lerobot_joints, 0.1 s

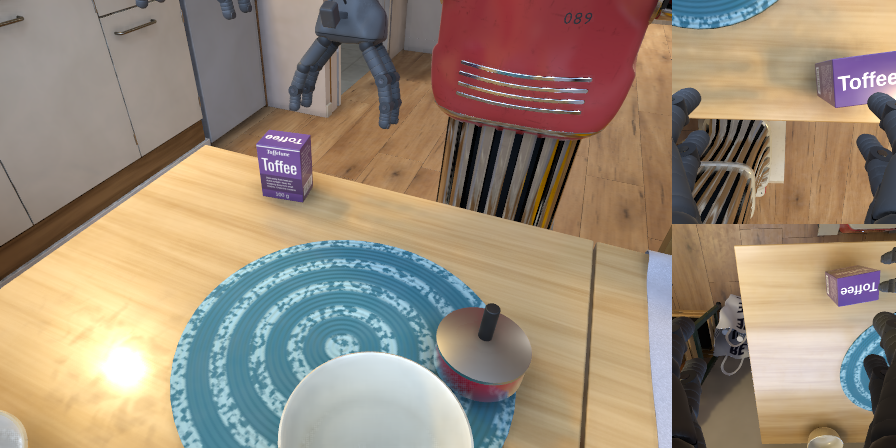R joints 12 129 8 110 -50 86 110, 401 -425 280, 0 0 -100, 0 100 0, 126, tips 18 -74 147, 18 74 147, -18 74 147, -18 -74 147. L joints 119 -17 -91 91 -85 88 19, 364 -213 147, 24 0 -97, 1 -100 0, 123, tips 18 70 147, 18 -69 147, -18 -69 147, -18 69 147. Torso joints 289. Camera 938 52 430, -71 -35 -62, -43 90 -1
{"right_j1.pos": 12.2, "right_j2.pos": 128.8, "right_j3.pos": 7.9, "right_j4.pos": 109.6, "right_j5.pos": -50.1, "right_j6.pos": 86.0, "right_j7.pos": 110.1, "right_grip.pos": 100, "right_thumb_x.pos": 18.4, "right_thumb_y.pos": -73.8, "right_thumb_z.pos": 146.7, "right_index_x.pos": 18.4, "right_index_y.pos": 73.7, "right_index_z.pos": 146.7, "right_middle_x.pos": -18.4, "right_middle_y.pos": 73.7, "right_middle_z.pos": 146.7, "right_ring_x.pos": -18.4, "right_ring_y.pos": -73.7, "right_ring_z.pos": 146.7, "left_j1.pos": 119.4, "left_j2.pos": -17.4, "left_j3.pos": -90.6, "left_j4.pos": 90.8, "left_j5.pos": -84.9, "left_j6.pos": 87.6, "left_j7.pos": 18.5, "left_grip.pos": 98, "left_thumb_x.pos": 18.4, "left_thumb_y.pos": 69.6, "left_thumb_z.pos": 146.7, "left_index_x.pos": 18.4, "left_index_y.pos": -69.4, "left_index_z.pos": 146.8, "left_middle_x.pos": -18.4, "left_middle_y.pos": -69.4, "left_middle_z.pos": 146.8, "left_ring_x.pos": -18.4, "left_ring_y.pos": 69.5, "left_ring_z.pos": 146.8, "t1.pos": 288.8}

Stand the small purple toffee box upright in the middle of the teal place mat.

{"right_j1.pos": 12.2, "right_j2.pos": 128.8, "right_j3.pos": 7.9, "right_j4.pos": 109.6, "right_j5.pos": -50.1, "right_j6.pos": 86.0, "right_j7.pos": 110.1, "right_grip.pos": 100, "right_thumb_x.pos": 18.4, "right_thumb_y.pos": -73.8, "right_thumb_z.pos": 146.7, "right_index_x.pos": 18.4, "right_index_y.pos": 73.6, "right_index_z.pos": 146.7, "right_middle_x.pos": -18.4, "right_middle_y.pos": 73.6, "right_middle_z.pos": 146.7, "right_ring_x.pos": -18.4, "right_ring_y.pos": -73.6, "right_ring_z.pos": 146.7, "left_j1.pos": 119.5, "left_j2.pos": -16.8, "left_j3.pos": -90.6, "left_j4.pos": 92.4, "left_j5.pos": -87.6, "left_j6.pos": 85.7, "left_j7.pos": 11.6, "left_grip.pos": 94, "left_thumb_x.pos": 18.4, "left_thumb_y.pos": 66.6, "left_thumb_z.pos": 146.7, "left_index_x.pos": 18.4, "left_index_y.pos": -66.4, "left_index_z.pos": 146.8, "left_middle_x.pos": -18.4, "left_middle_y.pos": -66.4, "left_middle_z.pos": 146.8, "left_ring_x.pos": -18.4, "left_ring_y.pos": 66.6, "left_ring_z.pos": 146.8, "t1.pos": 288.7}
